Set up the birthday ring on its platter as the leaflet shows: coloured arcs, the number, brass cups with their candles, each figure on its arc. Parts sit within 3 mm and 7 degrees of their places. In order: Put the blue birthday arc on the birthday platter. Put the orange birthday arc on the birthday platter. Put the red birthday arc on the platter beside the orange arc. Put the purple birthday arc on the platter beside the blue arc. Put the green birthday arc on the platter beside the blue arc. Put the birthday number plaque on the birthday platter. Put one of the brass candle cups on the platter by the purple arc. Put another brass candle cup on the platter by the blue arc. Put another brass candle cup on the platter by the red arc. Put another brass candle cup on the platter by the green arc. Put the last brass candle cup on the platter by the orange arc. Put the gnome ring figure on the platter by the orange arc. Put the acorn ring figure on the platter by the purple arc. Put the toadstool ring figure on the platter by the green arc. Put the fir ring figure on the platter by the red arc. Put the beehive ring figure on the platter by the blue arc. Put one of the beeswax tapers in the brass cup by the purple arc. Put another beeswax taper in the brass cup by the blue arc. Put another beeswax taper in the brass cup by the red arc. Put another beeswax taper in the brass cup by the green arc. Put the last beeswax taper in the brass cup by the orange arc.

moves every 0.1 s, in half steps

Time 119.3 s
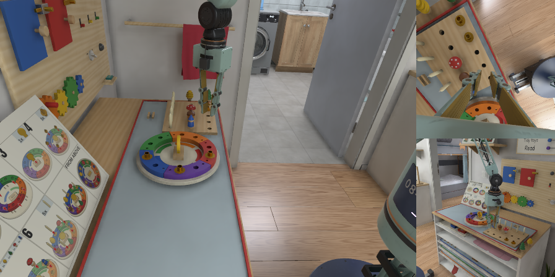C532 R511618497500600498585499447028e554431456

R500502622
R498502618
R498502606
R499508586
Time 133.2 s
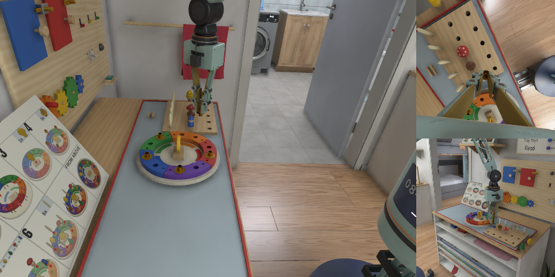C532 R502613484500600502585501447014e550427446

R486500386
R486502401
R488502420
R492510446
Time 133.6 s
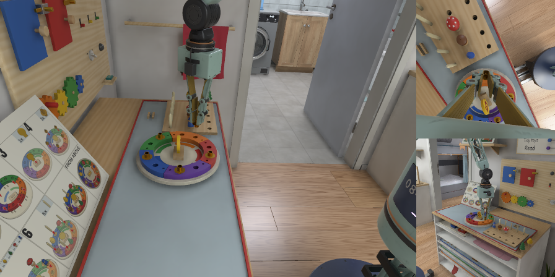C532 R499613463500600502585501447014e545423434

R496516468
R498520487
R499520496
R498516501
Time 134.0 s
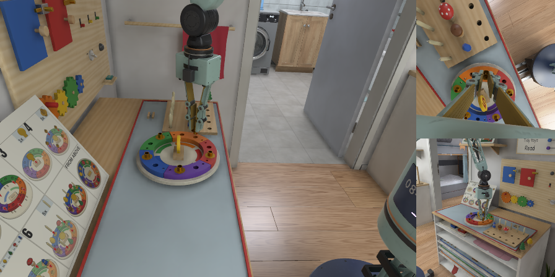C532 R499617459500600500585500447014e542426433

hold
R500502500
hold
R500502500
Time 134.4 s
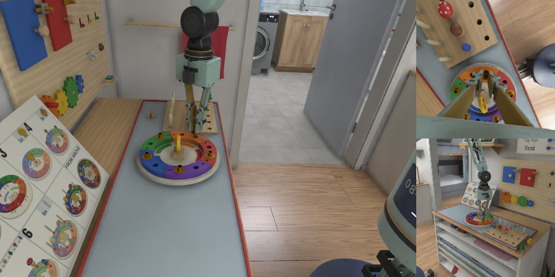C532 R499618459500600500585500447014e542427433

hold
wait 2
R500502500
R502504499
R502508499
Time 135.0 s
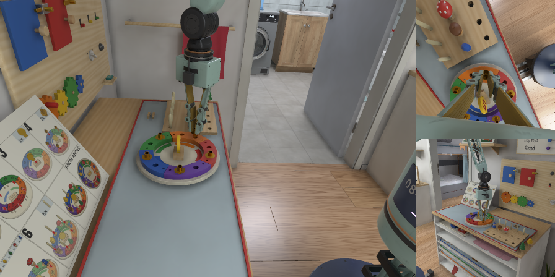C532 R499619459500600500585500447014e541427433

R500510500
R500512500
R500510500
R500510500
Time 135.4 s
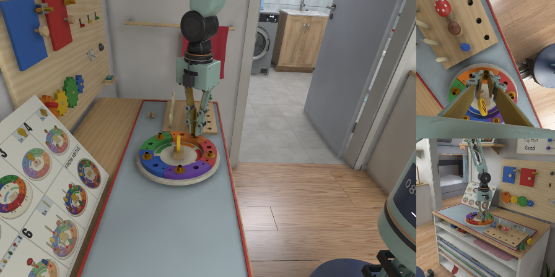C532 R499621459500600500585500447014e540429434

R500512500
R500512500
R500510500
R500508500
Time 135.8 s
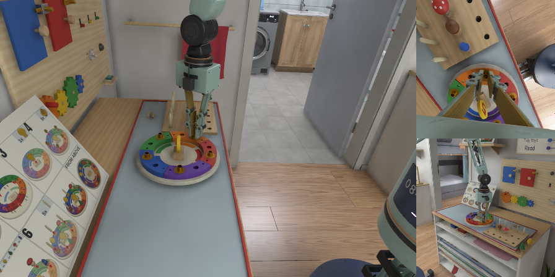C532 R499624459500600500585500447014e539430435

hold
hold
R500500500500500500512
hold
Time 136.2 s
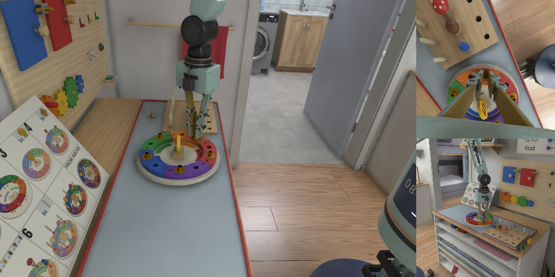C532 R499624459500600500585500447016e539431435

hold
hold
hold
R500498500
R500494500
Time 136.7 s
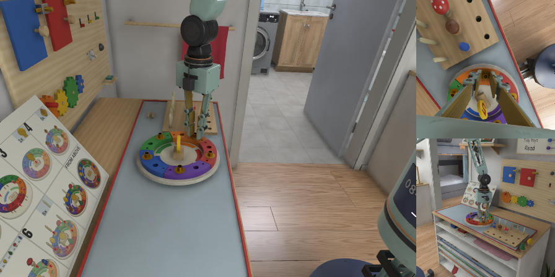C532 R499623459500600500585500447026e539431435

R500486500
R500476503
R499456508
R495442521500500500513
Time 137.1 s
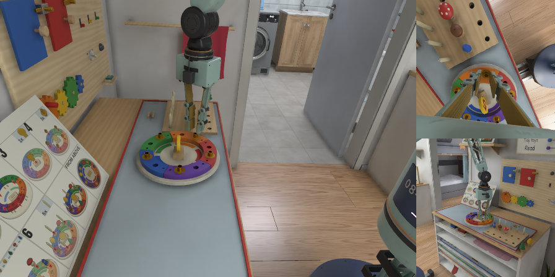C532 R499616460500600500585500447026e542427434

R493446540
R488464564
R485486581
R481500589
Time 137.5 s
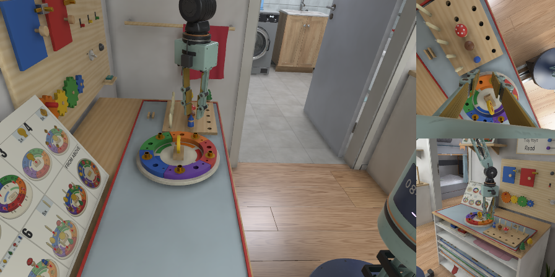C532 R496610474500600500585500447039e547424438

R484508579
R490510560
R495512534
R497512517
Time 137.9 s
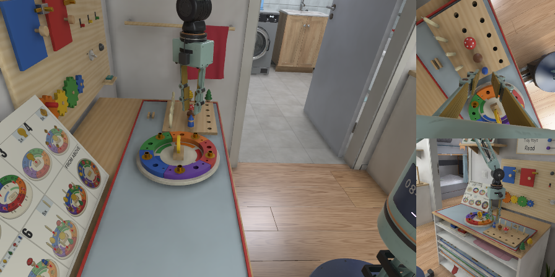C532 R494612485501600499585499447039e547430446

R499508506
hold
hold
hold
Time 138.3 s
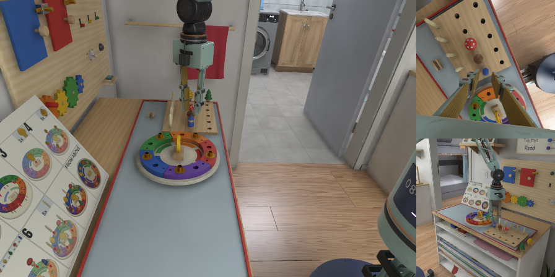C532 R494613485500600500585500447039e547430446

hold
R499510498
R499522498
R500542500
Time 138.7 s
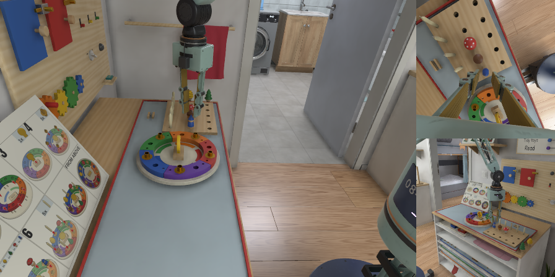C532 R493616485500600500585500447039e546432446

R500556500
R498560501
R500552500
R500534500
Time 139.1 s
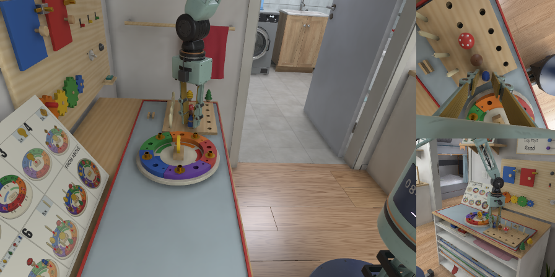C532 R493627485501600500585499447039e542441449

R502520499
R500508500
hold
hold
R500500500500500500481
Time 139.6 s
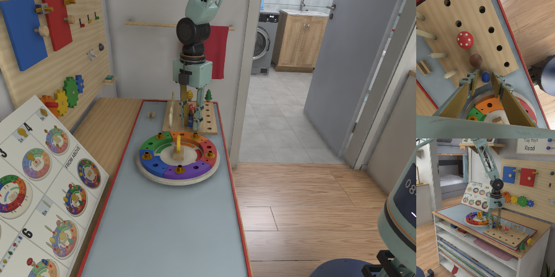C532 R493629485500600500585500447039e541442450

hold
hold
hold
hold
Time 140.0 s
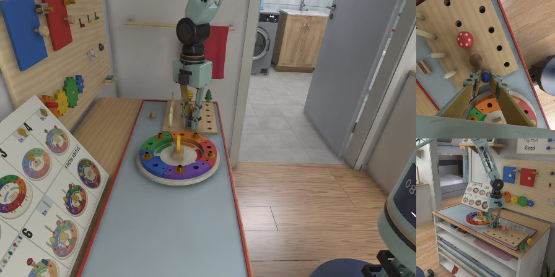C532 R493629485500600500585500447024e541442450

hold
R500500500500500500490
R500500500500500500490
R500498500500500500490
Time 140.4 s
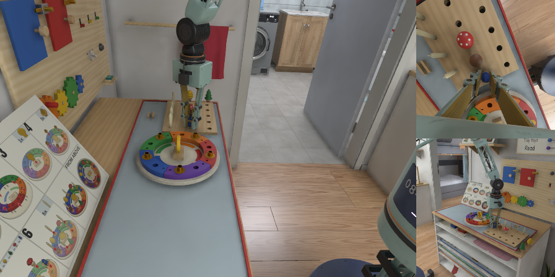C532 R493629485500600500585500447024e541442450

R500488500
R500474497
R497452490
R493440478
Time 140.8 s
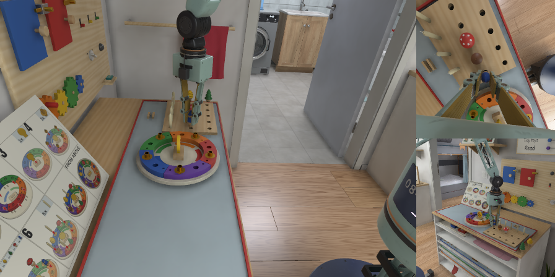C532 R493622484499600500585501447024e543438448

R486446453
R480464433
R473484420
R476496421
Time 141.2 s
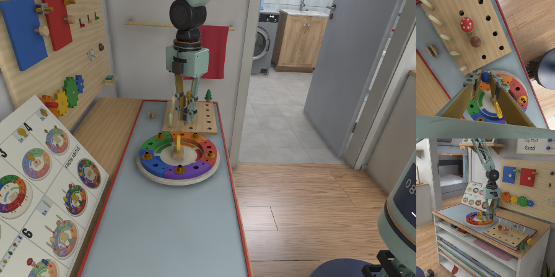C532 R489615469500600501585501447024e542430438

R482506439
R489508461
R494512482
R498512494
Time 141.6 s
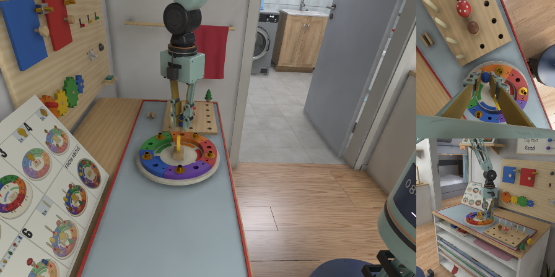C532 R487617462500600501585500447024e538430432

R500510500
hold
R500502500
R500502500
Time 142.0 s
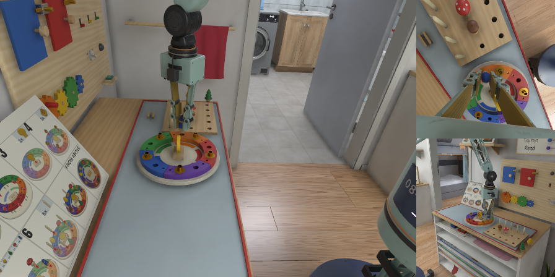C532 R487618462500600500585500447024e538431433

hold
hold
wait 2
R500502500
R500506500
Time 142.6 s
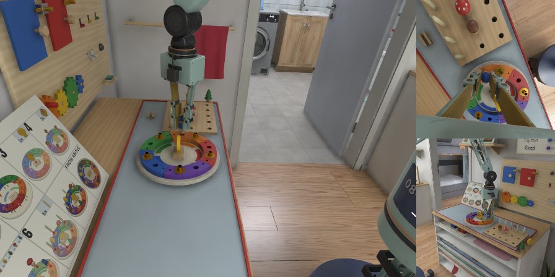C532 R487618462500600500585500447024e537432433

R500510500
R500510500
R500510500
R500510500
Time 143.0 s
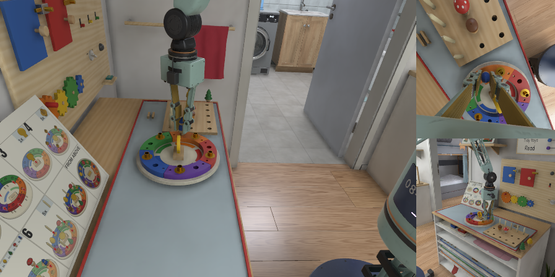C532 R487621462500600500585500447024e537433434

R498510501
R500512500
R500510500
R500510500
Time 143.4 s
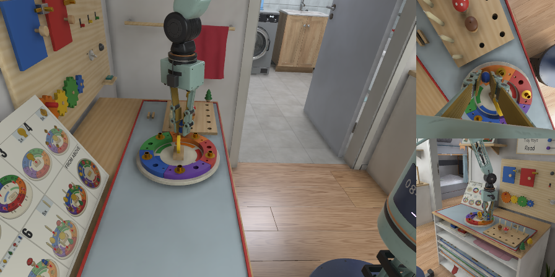C532 R487623462500600500585500447024e536435434

R500506500
hold
hold
R500500500500500500514
hold
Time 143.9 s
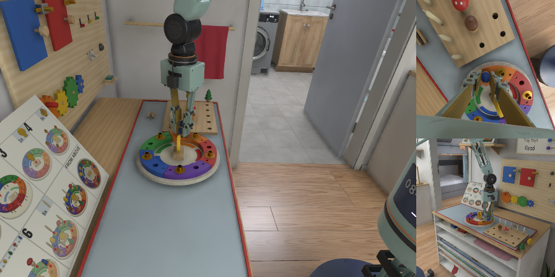C532 R486624462500600500585500447024e535435434

hold
hold
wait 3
R500498500
R500494500
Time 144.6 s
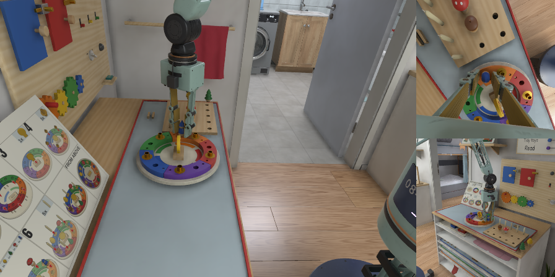C532 R486624462500600500585500447038e535435434

R500486500
R500476500
R500454500
R500434500
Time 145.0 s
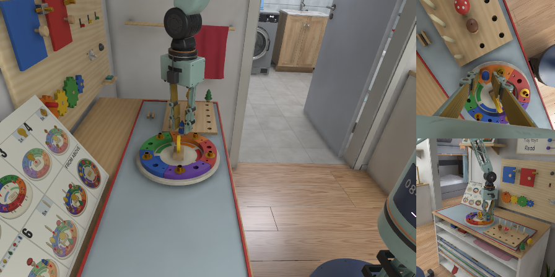C532 R486618462500600500585500447038e538431433

R501434504
R502452513499500498510
R505476531499500498500
R509490553
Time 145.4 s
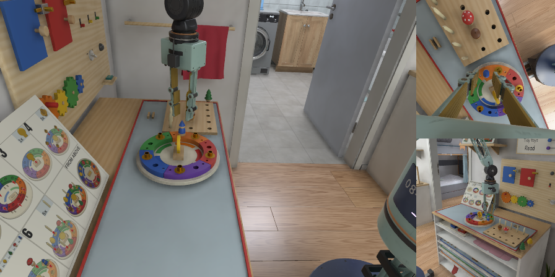C532 R487607465500600500585500447048e543424432

R514500579
R518502601
R520502607
R519504603
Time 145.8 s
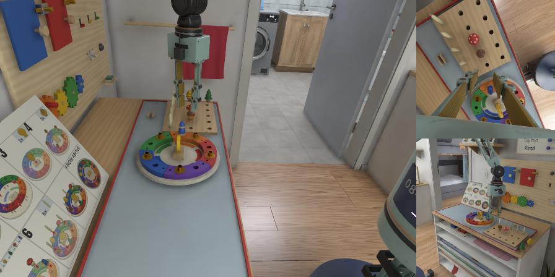C532 R490607485500600499585499447048e547428444

R515514584
R511522562
R506528535
R503528518
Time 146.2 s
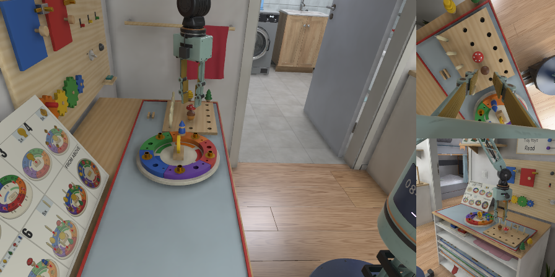C532 R493611499500600498585499447048e549434453

R501520504
R500512500
hold
R500502500
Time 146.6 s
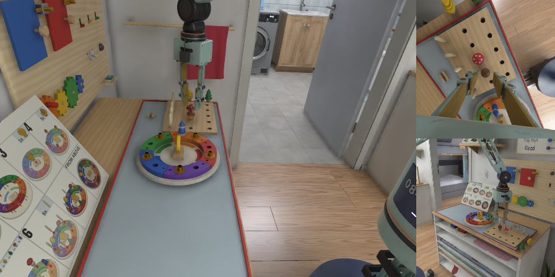C532 R493614499500600500585500447048e548436454

hold
hold
hold
R499510498
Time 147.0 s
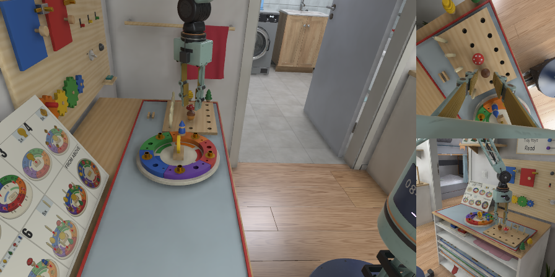C532 R493614499500600500585500447048e548436454

R500522500
R500538500
R500544500
R500538500
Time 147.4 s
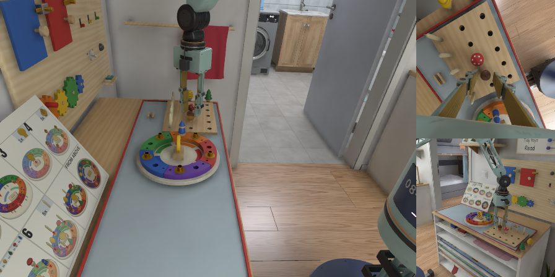C532 R493622499501600500585499447048e546441456

R500524500501500502480
R500508500
hold
hold
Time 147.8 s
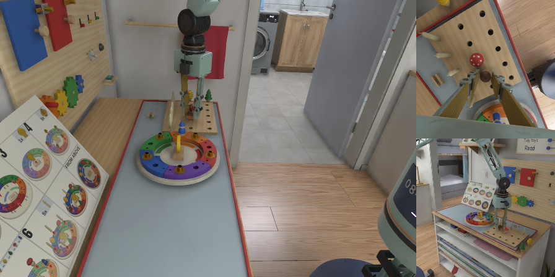C532 R493624499500600500585500447033e545443456

hold
hold
R500500500500500500490
R500500500500500500490
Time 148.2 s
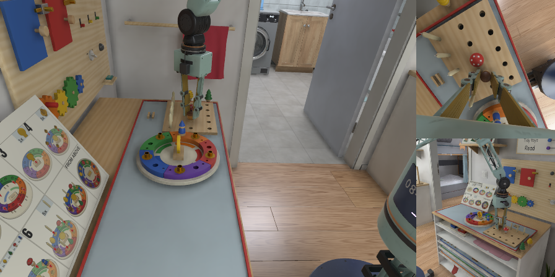C532 R493624499500600500585500447032e545443456

R500498500500500500490
R500490500
R499476498
R500452493
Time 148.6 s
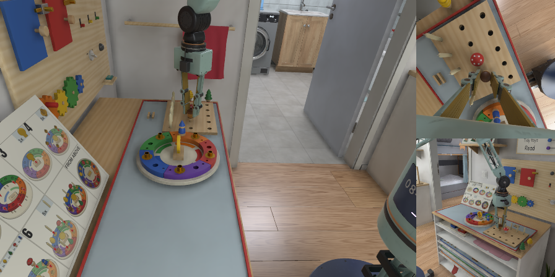C532 R493621499499600500585501447032e546441456

R503434480499500498500
R505432456
R506446434
R508468410
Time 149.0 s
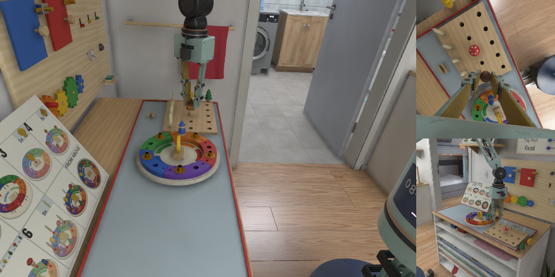C532 R494608488499600501585501447032e549429448

R510486393
R511498380
R510498378
R511500377
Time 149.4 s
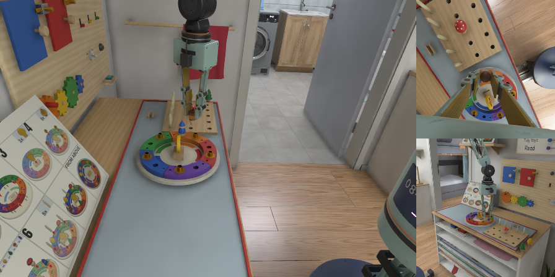C532 R496607463499600502585502447032e547421434

R512500379
R512502379
R511502377
R511500380
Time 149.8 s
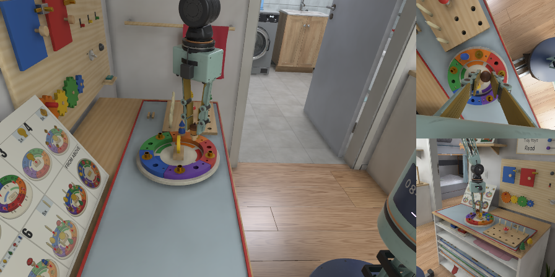C532 R499607438500600502585501447032e543416419

R510500383
R510502398
R508506417
R507510442
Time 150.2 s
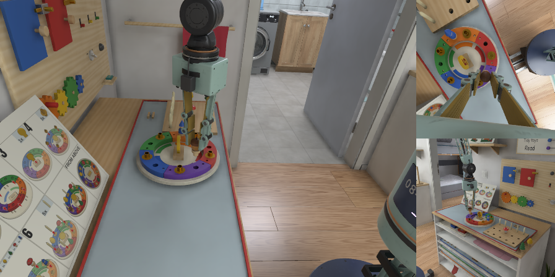C532 R501608417500600502585501447032e540413404

R503518468
R500524487
R499526496
R500518500
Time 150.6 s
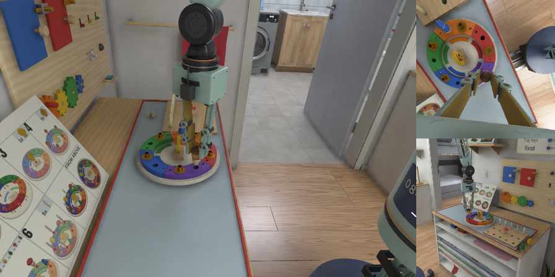C532 R501613415501600500585499447032e537416403

R500510500
hold
R500502500
hold
